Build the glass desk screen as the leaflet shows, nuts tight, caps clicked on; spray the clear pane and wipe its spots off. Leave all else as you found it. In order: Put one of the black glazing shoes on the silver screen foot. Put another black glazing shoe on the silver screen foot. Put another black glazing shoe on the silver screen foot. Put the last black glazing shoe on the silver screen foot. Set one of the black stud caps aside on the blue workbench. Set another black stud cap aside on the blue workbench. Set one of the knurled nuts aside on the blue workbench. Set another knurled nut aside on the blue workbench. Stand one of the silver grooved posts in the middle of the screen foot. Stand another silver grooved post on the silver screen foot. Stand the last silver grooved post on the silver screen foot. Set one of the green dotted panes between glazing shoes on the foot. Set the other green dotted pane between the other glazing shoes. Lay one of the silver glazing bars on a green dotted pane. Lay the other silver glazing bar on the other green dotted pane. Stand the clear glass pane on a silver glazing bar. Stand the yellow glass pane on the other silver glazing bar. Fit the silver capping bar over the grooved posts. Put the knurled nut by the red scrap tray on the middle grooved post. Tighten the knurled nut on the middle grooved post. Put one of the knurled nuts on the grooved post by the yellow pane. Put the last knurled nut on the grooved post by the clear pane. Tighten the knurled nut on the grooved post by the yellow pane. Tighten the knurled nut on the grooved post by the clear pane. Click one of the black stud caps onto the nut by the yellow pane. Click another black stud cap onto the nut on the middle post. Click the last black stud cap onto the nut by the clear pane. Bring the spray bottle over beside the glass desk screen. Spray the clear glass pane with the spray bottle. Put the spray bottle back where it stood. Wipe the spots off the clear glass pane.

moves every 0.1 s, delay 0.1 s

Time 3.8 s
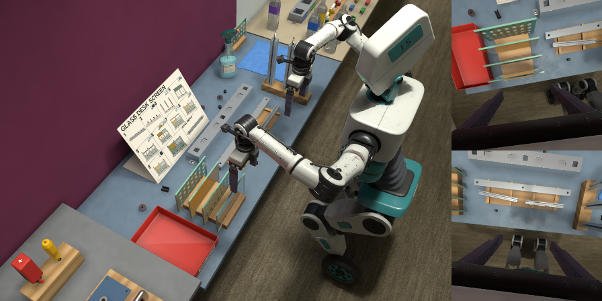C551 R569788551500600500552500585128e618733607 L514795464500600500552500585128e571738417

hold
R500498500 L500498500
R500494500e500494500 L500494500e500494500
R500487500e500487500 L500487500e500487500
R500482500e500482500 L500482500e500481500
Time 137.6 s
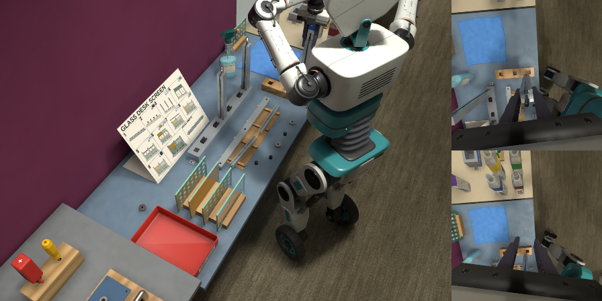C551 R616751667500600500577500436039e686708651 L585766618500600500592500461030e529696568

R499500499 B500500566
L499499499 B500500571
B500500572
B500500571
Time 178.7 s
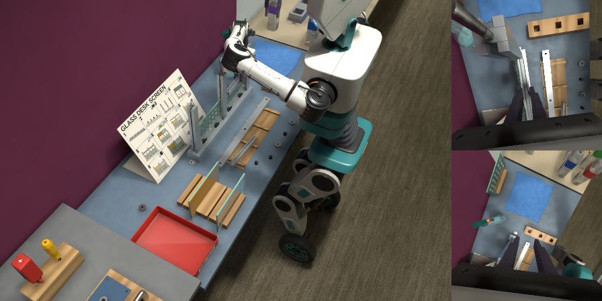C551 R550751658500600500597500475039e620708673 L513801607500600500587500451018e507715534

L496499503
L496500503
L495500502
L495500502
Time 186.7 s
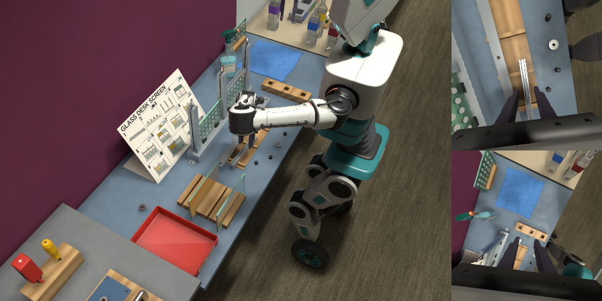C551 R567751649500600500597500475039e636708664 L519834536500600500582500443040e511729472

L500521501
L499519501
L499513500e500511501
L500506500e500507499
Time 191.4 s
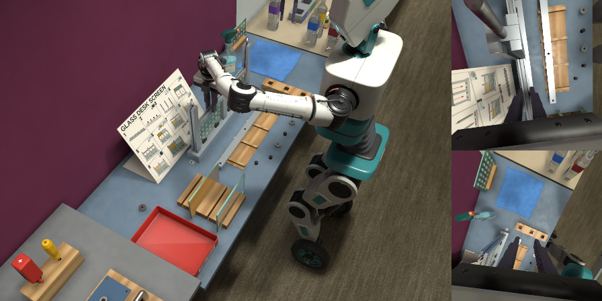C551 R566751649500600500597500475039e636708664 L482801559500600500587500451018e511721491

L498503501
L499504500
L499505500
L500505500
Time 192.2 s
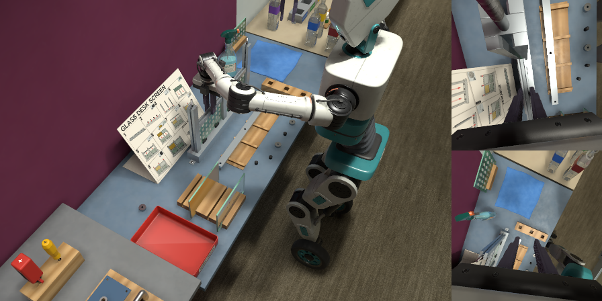C551 R567751649500600500597500475039e636708664 L481805559500600500587500451018e510723492

hold
L500500500
hold
hold
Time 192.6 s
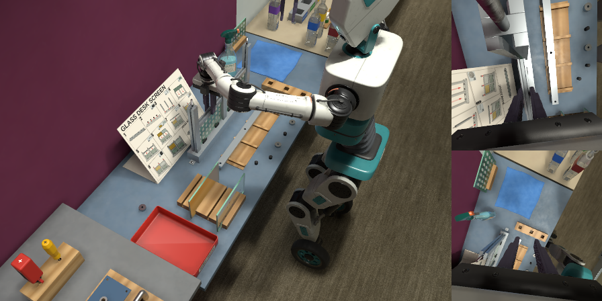C551 R567751649500600500597500475039e636709664 L481805559500600500587500451018e511722492

hold
hold
hold
L500500500500500499512
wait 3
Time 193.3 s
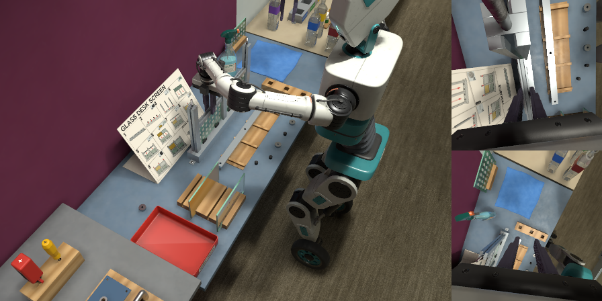C551 R567751649500600500597500475039e636709664 L481805559500600500587500451018e511722492

hold
hold
L501499500
L501493500
L500484500
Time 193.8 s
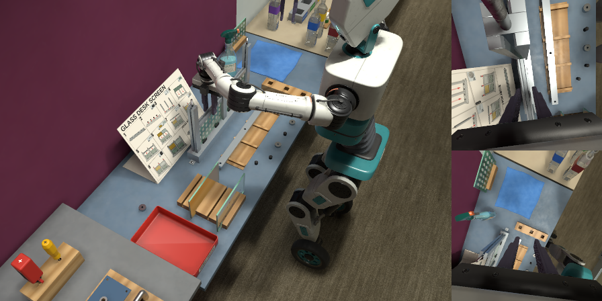C551 R567751649500600500597500475039e636709664 L481805559500600500587500451030e511722492

L500470498
L502463492500500500503
L506469475
L510482458e504487456
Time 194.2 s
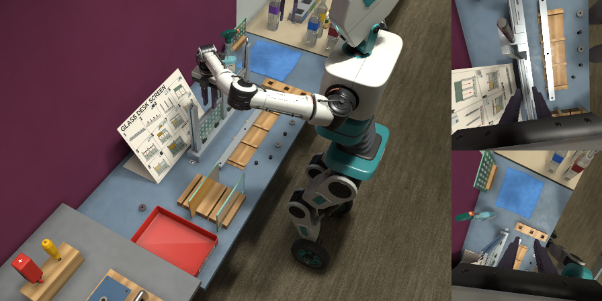C551 R567751649500600500597500475039e636709664 L482792557500600500587500451030e511716485

L511494449e507492448
L513502446
L514505446
L514506446
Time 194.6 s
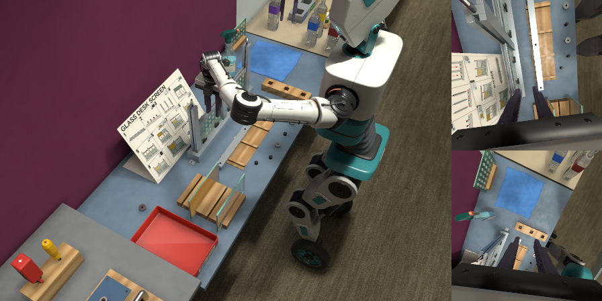C551 R567751649500600499597500475039e636709664 L486789538500600501587501451033e514714468

L513506446
L513506446
L513505446e526511455
L513505446
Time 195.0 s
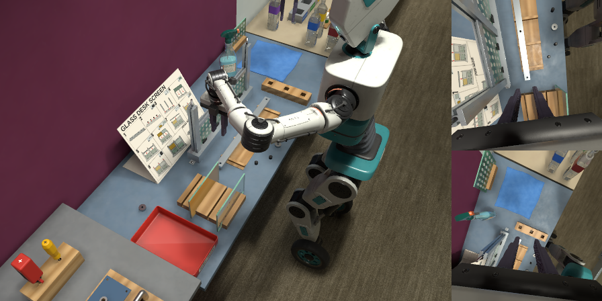C551 R567751649500600499597500475039e636709664 L492791514500600501587501451033e522719445

L514505447
L514506447
L513505447
L513506446
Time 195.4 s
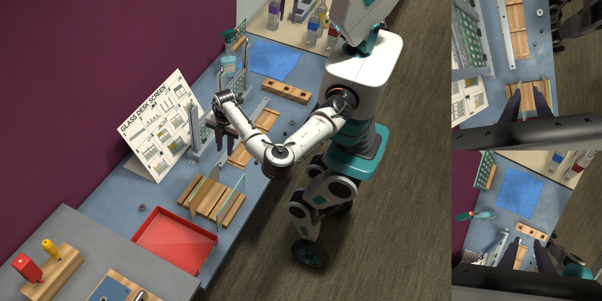C551 R566751649500600499597500475039e636708664 L498794491500600501587501451033e537727426

L512508447
L512514452e538525482
L508526466e528519489
L504534481e517510494
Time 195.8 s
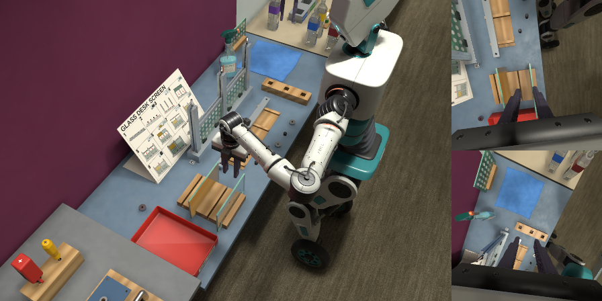C551 R567751649500600499597500475039e636709664 L503799466500600501587500451033e558741414

L501529492e506502498
L501518498e502500499
L500508500e500500500
hold
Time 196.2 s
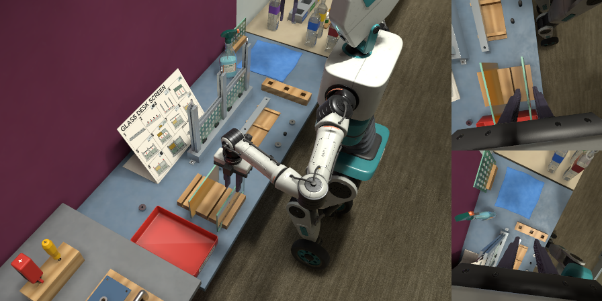C551 R567751649500600500597500475039e636709664 L504810463500600500587500451033e560741413

hold
L500500500
L500505500
L500511500
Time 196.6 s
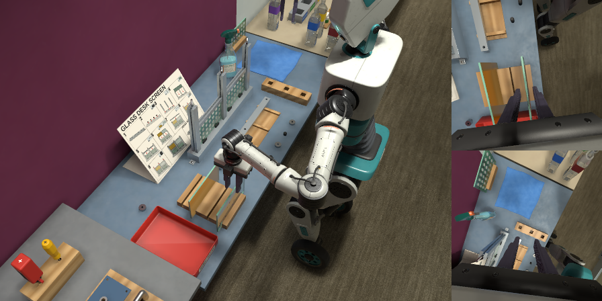C551 R567751649500600500597500475039e636709664 L504810463500600500587500451033e560741413

L500518500
L499523500
L499520500
L500514500
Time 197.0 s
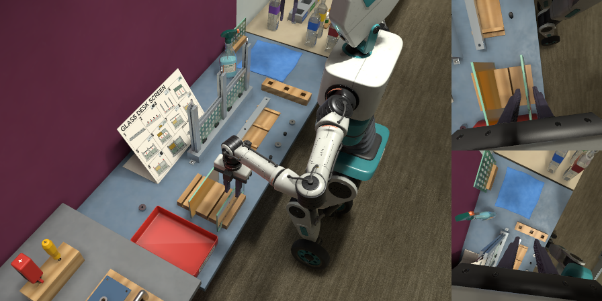C551 R566751649500600500597500475039e636709664 L504819463501600500587499451033e559740413

L500507500
hold
hold
L500499500500501500467
hold
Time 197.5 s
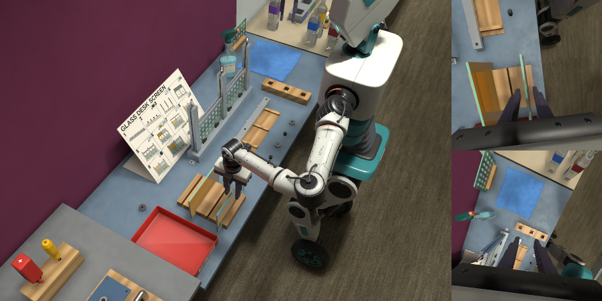C551 R567751649500600500597500475039e636709664 L504821463500600500587500451033e559740414

L500500500
hold
hold
hold
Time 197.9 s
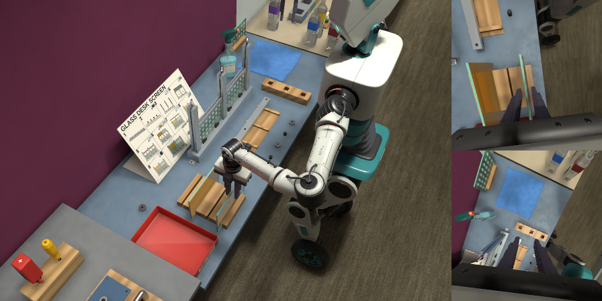C551 R567751649500600500597500475039e636709664 L504821463500600500587500450006e559740414

hold
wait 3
L501495500
L500487500
L500475501
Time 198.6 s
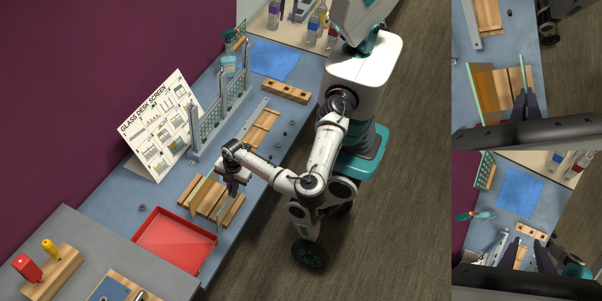C551 R566751649500600500597500475039e636709664 L504821463500600500587500450006e559740413

L500464501
L500455500
L499449500
L499448501e494500502
